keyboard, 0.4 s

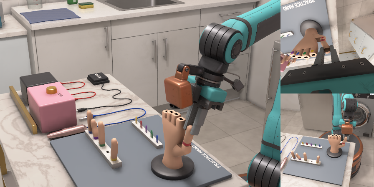R 126 495 908, -28 95 -13, 47 2 -88, 20. Camera 674, 0 40 92, 100 1 0

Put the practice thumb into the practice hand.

> r10 x20
